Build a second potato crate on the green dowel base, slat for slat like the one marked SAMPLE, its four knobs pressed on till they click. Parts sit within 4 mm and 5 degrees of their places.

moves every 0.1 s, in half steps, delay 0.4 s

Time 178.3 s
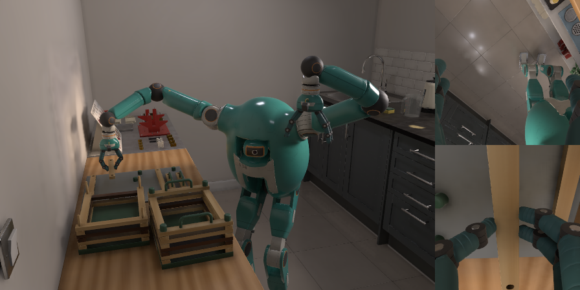C518 R371665679497600499405497468019t500481644i512518646m488517647e424585732 L579597568501600500412500547126t500575645i512426647m488426647e641573589

R519480441500462500500
R517480441500462500500
R517478441500462500500e485522463
R517478441500462500500e487520461
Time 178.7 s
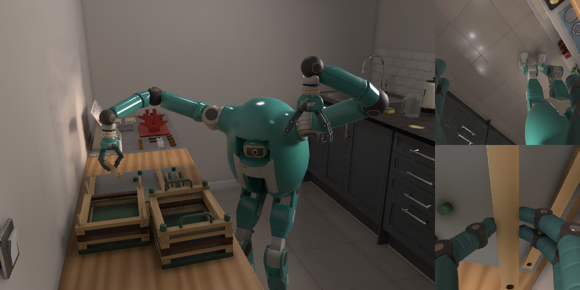C518 R375659667497600498418497443019t500481644i512518646m488517647e421590728 L579597568501600500412500547126t500575645i512426647m488426647e641573589

R519478441500462502500
R518482443500462500500
R517478441498462500500
R517480441500464500500
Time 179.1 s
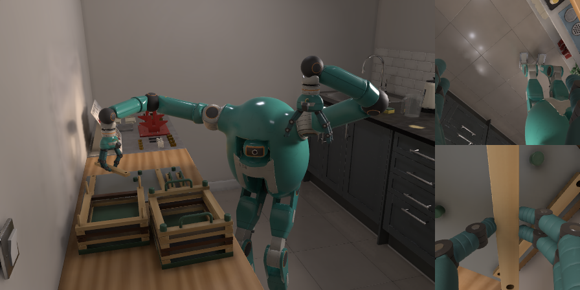C518 R379656655498600498435497424019t500481644i512518646m488517647e418596722 L579597568501600500412500547126t500575645i512426647m488426647e641573589

R519480441500464502500
R519480441500462502500
R517480441500462500500
R517482441500462500500
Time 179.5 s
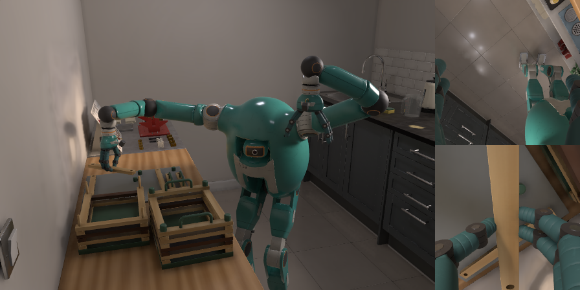C518 R383650641499600496463496407019t500481644i512518646m488517647e415601712 L579597568501600500412500547126t500575645i512426647m488426647e641573589

R517484441500462500500
R517488441498464500500
R516500445498466502500
R514510453500470502500
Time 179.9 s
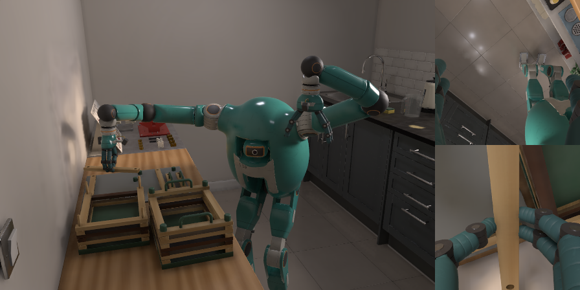C518 R387646628500600496491496401019t500481644i512518646m488517647e414604700 L579597568501600500412500547126t500575645i512426647m488426647e641573589

R508508473500482500500
R503504490
R500500500
hold
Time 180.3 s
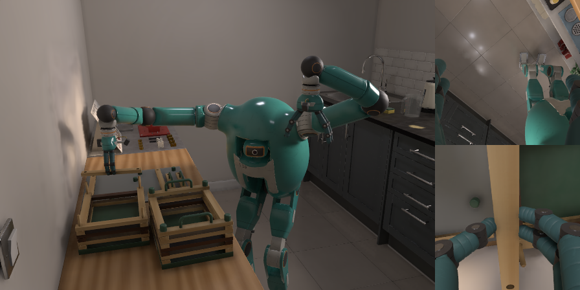C518 R391645616500600496518496402019t500481644i512518646m488517647e416606688 L579597567501600500412500547126t500575645i512426647m488426647e641573589

hold
R500506500498500500500
R502512500496498498500
R502516500
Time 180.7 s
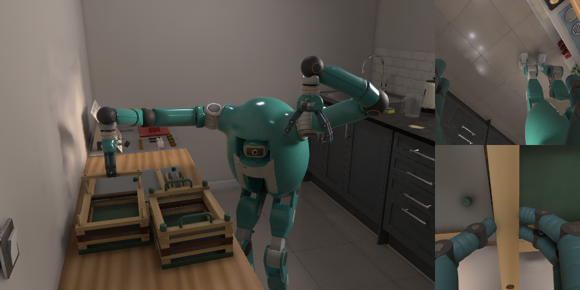C518 R392646613501600496523496403019t500481644i512518646m488517647e416606684 L579597568501600500412500547126t500575645i512426647m488426647e641573589

R502516500
R502522498
R500530498
R500544500
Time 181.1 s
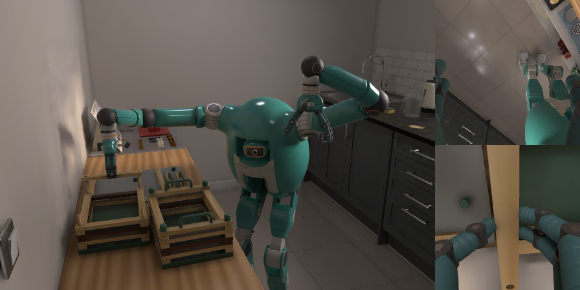C518 R392647613502600494523494403019t500481644i512518646m488517647e416607685 L579597567501600500412500547126t500575645i512426647m488426647e641573589

R500554502
R500546502e499514510
R500530500e500506506
R500514498e500502502
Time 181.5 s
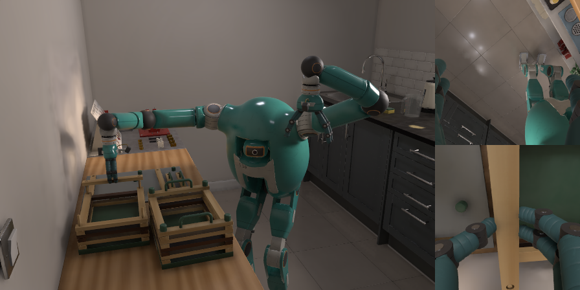C518 R392653613502600494523494403019t500481644i512518646m488517647e416609686 L579597567501600500412500547126t500575645i512426647m488426647e641573589

R502506500
hold
hold
Rt500521491i500482492m500481492
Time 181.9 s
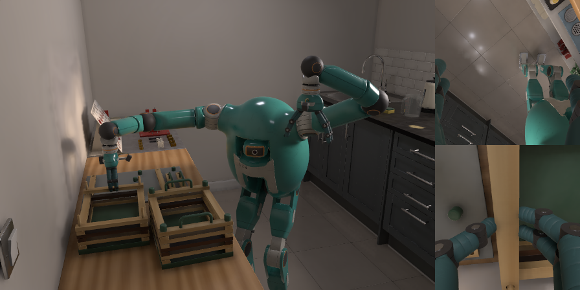C518 R392661613501600494523494403019t500481644i512518646m488517647e416612687 L579597568500600500412500547126t500575645i512426647m488426647e642573589

Rt500507498i500494498m500493498
R500496502500502500500t500499500i500501500m500501500
R509478513500510500500
R522462524500518500500
R533466539502526500500
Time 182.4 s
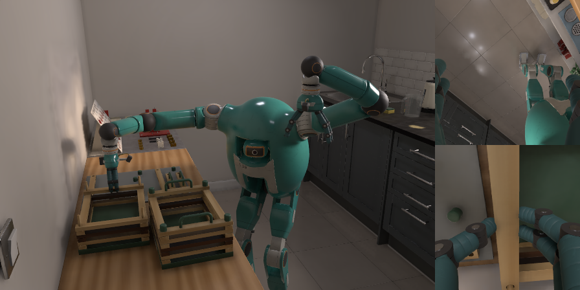C518 R392662613502600494523494403020t500481644i512518646m488517647e416613688 L579597568501600500412500547126t500575645i512426647m488426647e641573589

R541480545502532500500t500501500i500501500m500501500
R543492545502536498500t500500501i500501500m500501500
R543498545500536498500
R541502545500536498500
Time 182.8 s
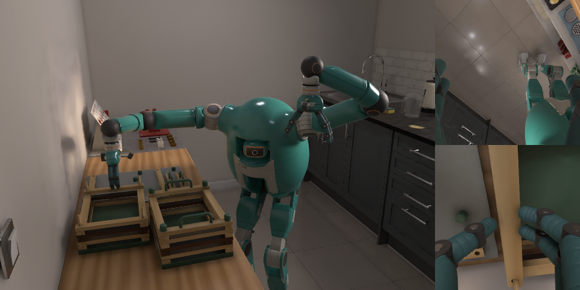C518 R394658616501600494516494402023t500480645i512519646m488519647e415611691 L579597567501600500412500547126t500575645i512426647m488426647e641573589

R542504547502536498500t500499500
R543504545502536498500
R541506545502536498500
R541506545500536498500
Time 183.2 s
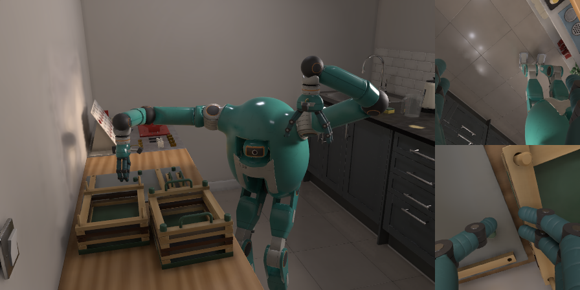C518 R403655625499600494491494401023t500480645i512520646m488520647e414607703 L579597567501600500412500547126t500575645i512426647m488426647e641573589

R540506547500536500500
R542506547502536498500
R543506545502536498500
R541506545502536498500
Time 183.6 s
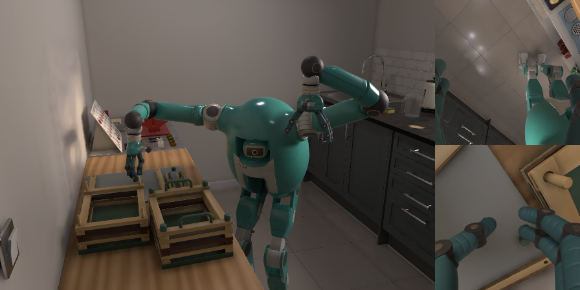C518 R412656635498600496464495407024t500479645i512520646m488520647e415602713 L579597567501600500412500547126t500575645i512426647m488426647e641573589

R540506547502534498500
R540506547500534498500
R541506545500536498500
R543506545502536498500
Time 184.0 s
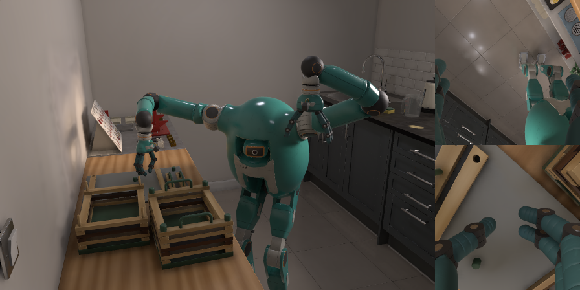C518 R421657646497600497440496420024t500479645i512520646m488520647e418594723 L579597568501600500412500547126t500575645i512426647m488426647e641573589

R541506545502536498500
R540508547500536498500
R539510545500534498500e530466526
R528510532500524500500
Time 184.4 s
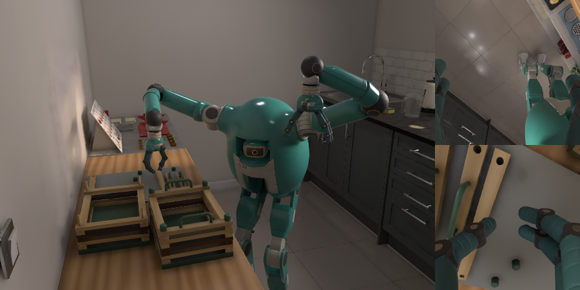C518 R428658655497600497424496436024t500479645i512520646m488520647e423585730 L579597568501600500412500547126t500575645i512426647m488426647e641573589

R517508517500514500500
R511508513500510498500
R511508511500510498500
R509508513500510500500e514476497
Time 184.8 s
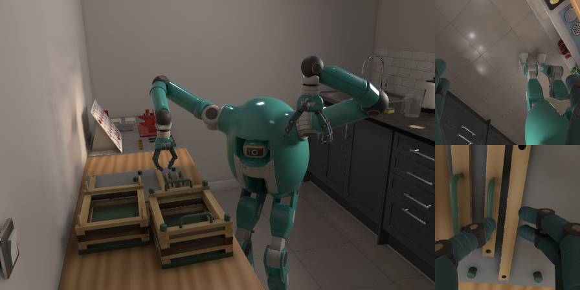C518 R438660666498600499408497461024t500479645i512520646m488520647e430576736 L579597568501600500412500547126t500575645i512426647m488426647e641573589

R509506513500510500500e531444482
R509506509502508500500e532438472
R506504502e518466479
R502500500
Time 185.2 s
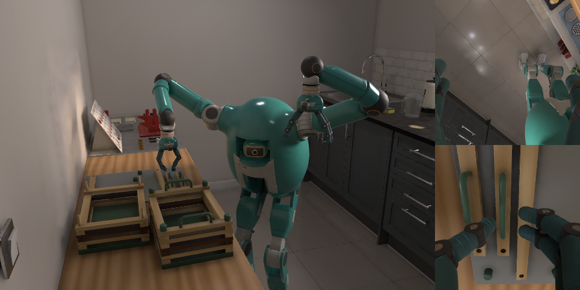C518 R441662669498600499405498470024t500479645i512520646m488520647e432574738 L579597567501600500412500547126t500575645i512426647m488426647e641573589

hold
hold
R496524500498498500500e495498488
R494546500496498500500e484508479
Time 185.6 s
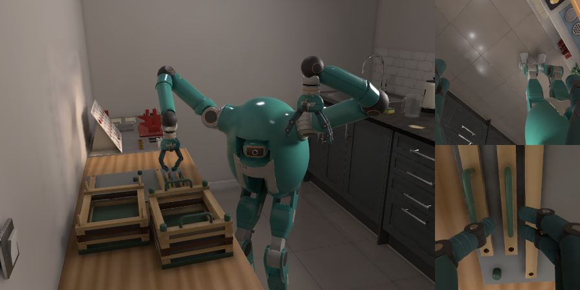C518 R443663671497600500403497476024t500479645i512520646m488520647e437564734 L579597567501600500412500547126t500575645i512426647m488426647e641573589

R494546500
R496534500
R500518500
hold
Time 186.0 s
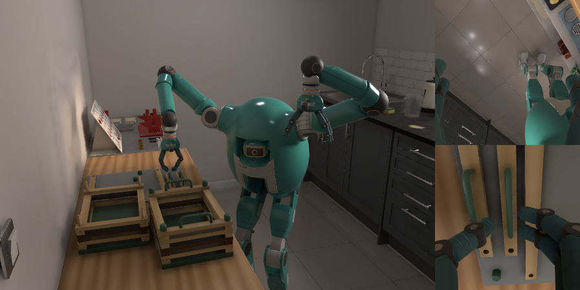C518 R443664671497600499403497475024t500479645i512520646m488520647e437564733 L579597568501600500412500547126t500575645i512426647m488426647e641573589

R500500500
hold
Rt500504500i500496500m500495500
hold
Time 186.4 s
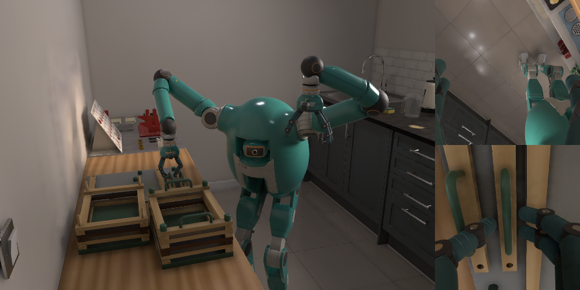C518 R442673671498600498403497475024t500479645i512520646m488520647e433568730 L579597568501600500412500547126t500575645i512426647m488426647e641573589

Rt500504500i500495500m500495500
Rt500504500i500495500m500494500
Rt500504500i500495500
Rt500504500i500496500
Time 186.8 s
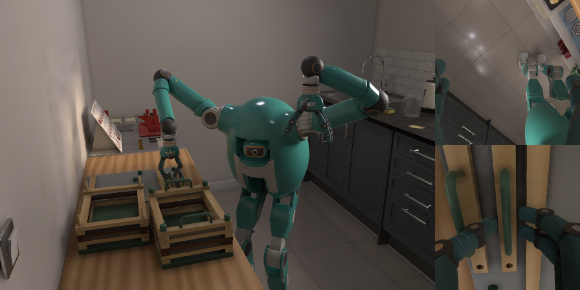C518 R442673671498600498403497475021t500480645i512519646m488518647e433568730 L579597568501600500412500547126t500575645i512426647m488426647e641573589

Rt500505498i500496499m500495498
Rt500511496i500492497m500491496
R500500498t500511495i500491496m500490496
R503494488t500510496i500492497
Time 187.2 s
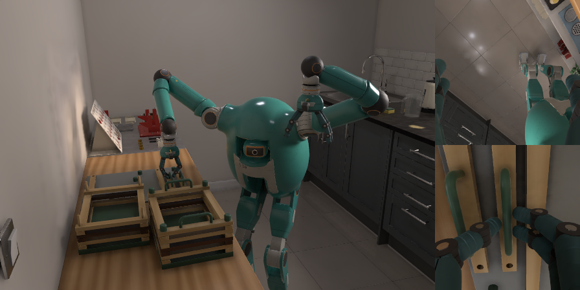C518 R442673671498600498403497475010t500485645i512513646m488512647e433568730 L579597568501600500412500547126t500575645i512426647m488426647e641573589

R506490476m500492497
R509492463500498500500t500509496
R512496453t500508497i500493498
R512498447i500494498
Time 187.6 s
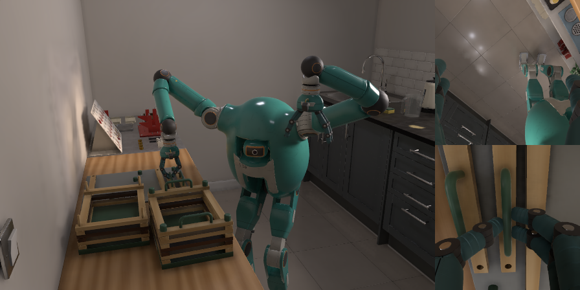C518 R442673671497600498403497475005t500488645i512511646m488510646e433568730 L579597568501600500412500547126t500575645i512426647m488426647e641573589

R510500449500500502500m500493498e441664479
R507506458t500508497m500494498e464620469
R506508472500500502500t500507497e484574473
R505506486i500495498e493534485
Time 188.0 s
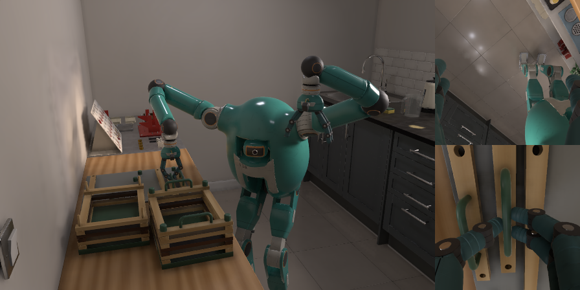C518 R444671663498600498403497474005t500488645i512511646m488510646e425580729 L579597567501600500412500547126t500575645i512426647m488426647e641573589

R502502496t500506498m500495498e498506494
Ri500496498e500496500
Rt500505498
R500502500t500504499i500497499m500496499
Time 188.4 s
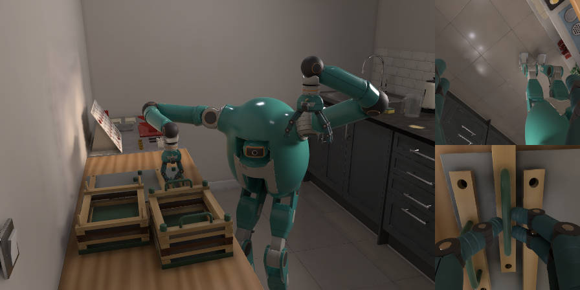C518 R446673654498600498403497475005t500488645i512511646m488510646e417607724 L579597567501600500412500547126t500575645i512426647m488426647e641573589

Rt500501500i500499500m500499500
Rt500499500i500501500m500501500
Rt500498500i500502500m500502500
Rt500497500i500503500m500503500
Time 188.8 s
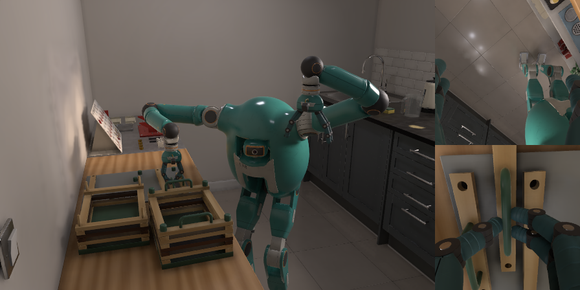C518 R446673654497600498403497475006t500487645i512511646m488510646e416608723 L579597568501600500412500547126t500575645i512426647m488426647e642572589

Rt500496500i500504500m500504500
Rt500490500i500511500m500512500
hold
Rt500493500i500508500
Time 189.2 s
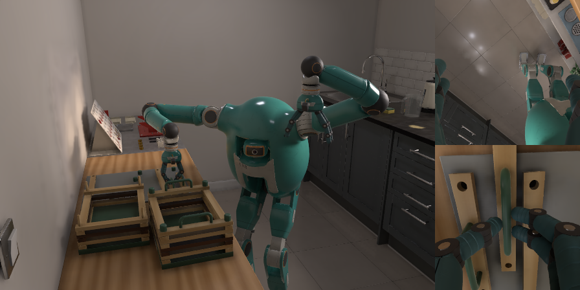C518 R446673654497600498403497475010t500485645i512513646m488512647e416608723 L579597568501600500412500547126t500575645i512426647m488426647e642572589

hold
hold
hold
R500496502
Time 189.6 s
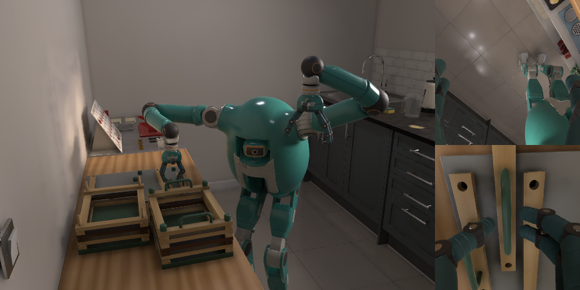C518 R446673654497600498403497475028t500476646i512522646m488522647e416608723 L579597568501600500412500547126t500575645i512426647m488426647e642572589

R498472506
R493450513
R488456523
R486472531502498498500
R483478533e565350519
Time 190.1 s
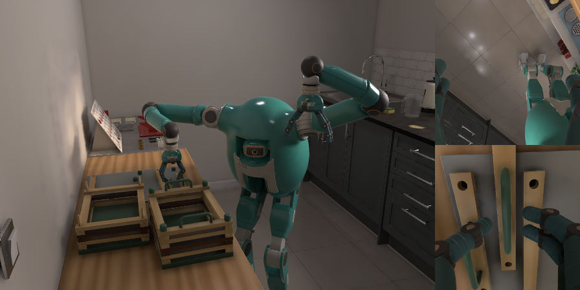C518 R446672654497600498403497475032t500475646i512524646m488524647e416608723 L579597567501600500412500547126t500575645i512426647m488426647e642572589

R479480536e573370520
R470488552e578396530
R460498569e575422540
R458506575
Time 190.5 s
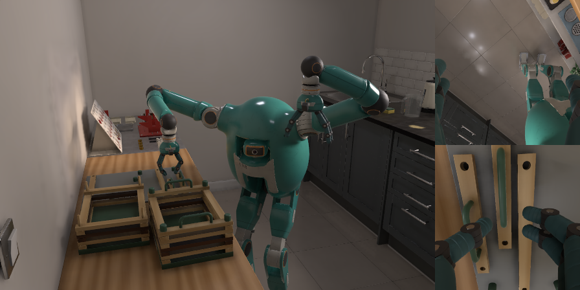C518 R443663660498600498404497474032t500475646i512524646m488524647e422587729 L579597568501600500412500547126t500575645i512426647m488426647e642572589

R460512569
R465518559502498498500
R474522546
R486516527
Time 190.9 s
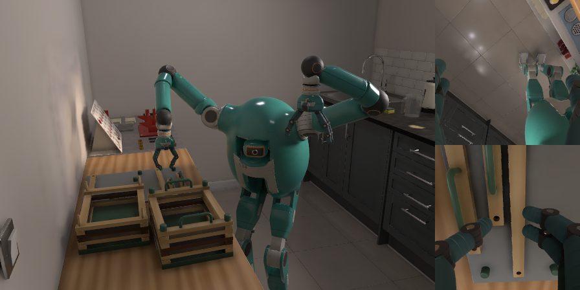C518 R436661672497600498404497473032t500475646i512524646m488524647e438563735 L579597568500600500412500547126t500575645i512426647m488426647e642573589

R495506510
hold
hold
R496530500500500502500
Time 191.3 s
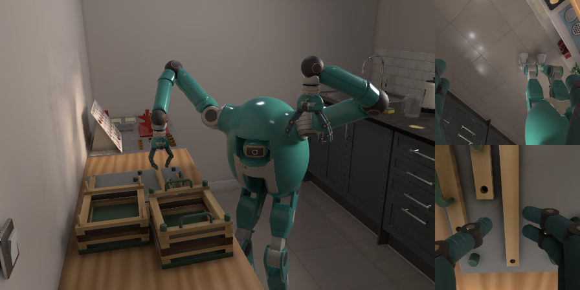C518 R429666684498600499404498472032t500475646i512524646m488524647e446558740 L579597567501600500412500547126t500575645i512426647m488426647e642573589

R492558499
R492564499500500502500
R494552500
R500540500
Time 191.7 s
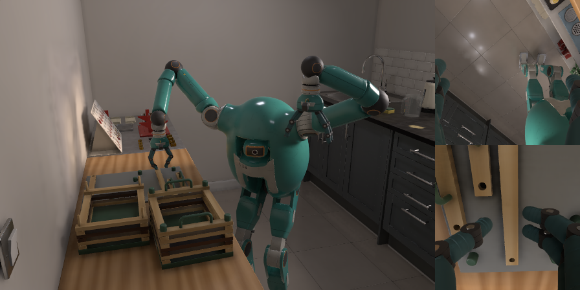C518 R429666684498600499404498472032t500475646i512524646m488524647e446558740 L579597568501600500412500547126t500575645i512426647m488426647e642573589

R500530500
R500518500
hold
hold
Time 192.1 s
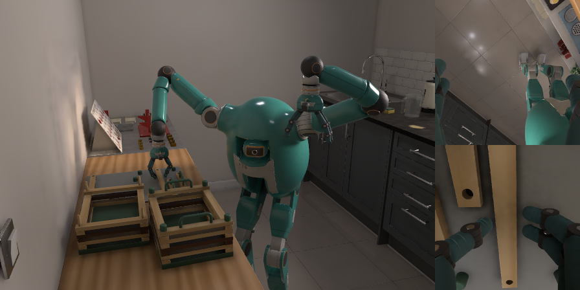C518 R427679684497600499404497472032t500474646i512524646m488524647e438564735 L579597567501600500412500547126t500575645i512426647m488426647e641573589

Rt500504500i500496500m500495500
Rt500505500i500495500m500494500
hold
Rt500505500i500495500m500494500
Rt500500501i500495500m500499499
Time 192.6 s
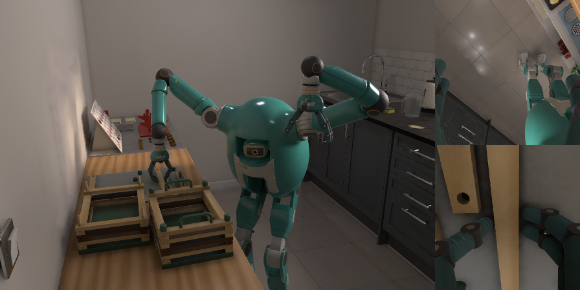C518 R427682684497600499404496472032t500475645i512524646m488524647e435567734 L579597568501600500412500547126t500575645i512426647m488426647e642573589

Rt500501500i500499500m500498499
Rt500512495i500492497m500490496
Rt500523489i500484493m500482493
R500500500t500531484i500477490m500476490
R500488500t500529485
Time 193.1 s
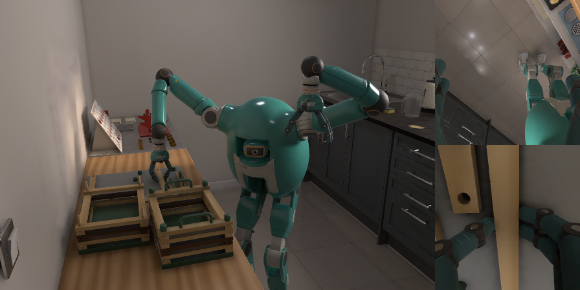C518 R427682684497600499404497472023t500478646i512519647m488519647e435567734 L579597568501600500412500547126t500575645i512426647m488426647e642573589

R500472500t500528486
R500456500
R500448500
R500442500
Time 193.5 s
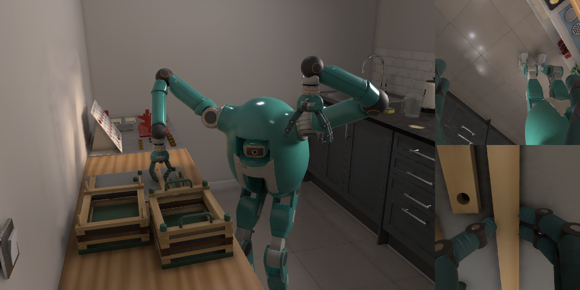C518 R427682684497600499404497472020t500481644i512518646m488518646e435567734 L579597567501600500412500547126t500575645i512426647m488426647e642573589

R500444500
R500464500
hold
hold
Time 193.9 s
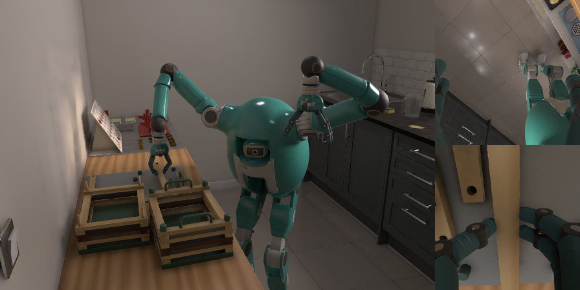C518 R427672684496600499404496472019t500481644i512518646m488518646e441561736 L579597568501600500412500547126t500575645i512426647m488426647e642573589

hold
R500468498e517498519
R498436494e527504540
R499416482e516522549
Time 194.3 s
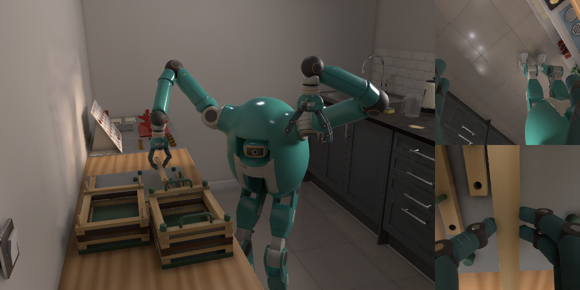C518 R427666684497600499404496472019t500481644i512518646m488518646e446558739 L579597568501600500412500547126t500575645i512426647m488426647e642573589

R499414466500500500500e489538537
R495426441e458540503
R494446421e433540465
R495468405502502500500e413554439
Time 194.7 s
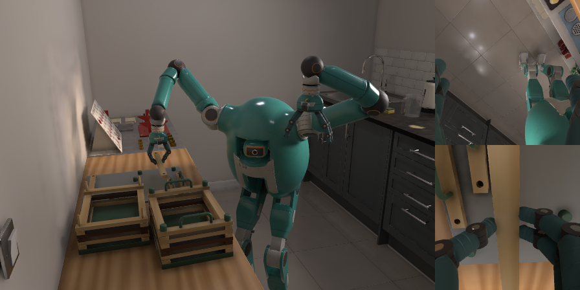C518 R427657683496600499404496472019t500481644i512518646m488518646e449558743 L579597567501600500412500547126t500575645i512426647m488426647e641573589

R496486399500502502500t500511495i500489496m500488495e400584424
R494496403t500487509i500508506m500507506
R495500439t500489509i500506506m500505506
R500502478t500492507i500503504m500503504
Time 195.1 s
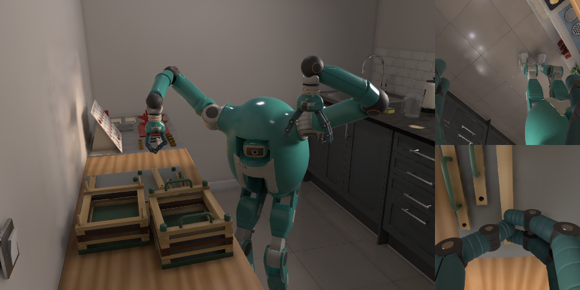C518 R427642669496600499404496472000t500499637i512504641m488503641e442566744 L579597568501600500412500547126t500575645i512426647m488426647e642573589

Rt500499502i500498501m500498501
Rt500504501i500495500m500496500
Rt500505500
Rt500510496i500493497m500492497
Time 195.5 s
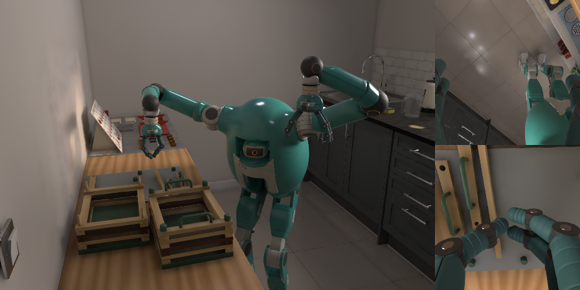C518 R426641653496600499404496474000t500491644i512509646m488508646e423585729 L578597567501600500412500547126t500575645i512426647m488426647e641573589

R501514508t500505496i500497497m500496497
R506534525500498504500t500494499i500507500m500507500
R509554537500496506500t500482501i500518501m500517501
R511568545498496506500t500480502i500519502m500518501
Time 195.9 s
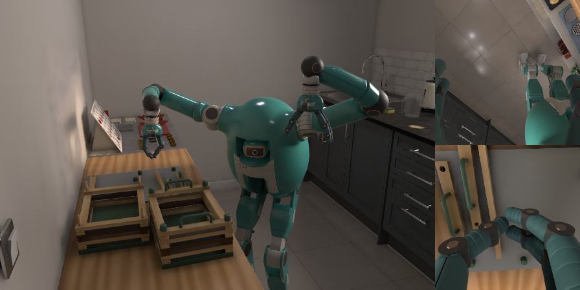C518 R426641653496600499404496474000t500494646i512505647m488505647e422586729 L579597567501600500412500547126t500575645i512426647m488426647e641573589

R508572547498498506500i500515501m500515501
R509570545498498506500m500509500
R509564537498496504500i500503500
R508556529498496504500
